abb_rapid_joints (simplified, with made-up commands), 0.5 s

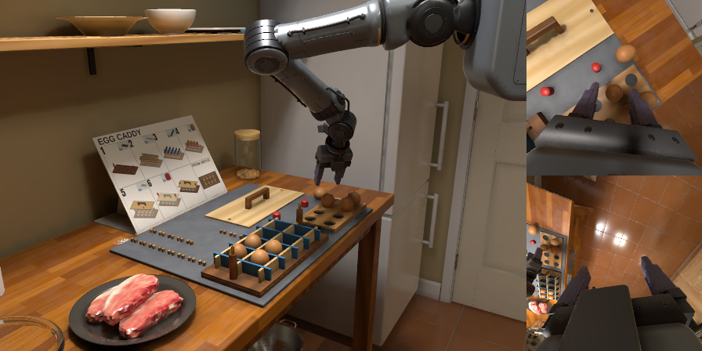R joints 153 4 -134 116 -29 42 -159, 390 -29 443, 0 0 -100, 0 -100 0, 94. L joints 13 83 -55 123 -30 -44 -62, 367 411 115, 44 14 -89, 27 -96 -1, 54. Torso joints 775. Base. Camera -992 520 559, 95 6 -30, 6 -100 -1
T_ROB_R: MoveAbsJ [153.1,3.5,-134.3,116.4,-29.4,42.4,-159.2], v10, fine, tool0;
T_ROB_R: g_MoveTo 94.0;
T_ROB_L: MoveAbsJ [13.4,82.9,-55.2,122.6,-29.6,-44.3,-62.1], v10, fine, tool0;
T_ROB_L: g_MoveTo 53.9;
Set_torso [774.8];
Set_base [0.0,0.0,0.0];

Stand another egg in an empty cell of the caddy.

T_ROB_L: MoveAbsJ [13.1,79.6,-55.8,119.3,-27.8,-44.9,-65.1], v50, fine, tool0;
Set_base [0.1,0.1,0.0];
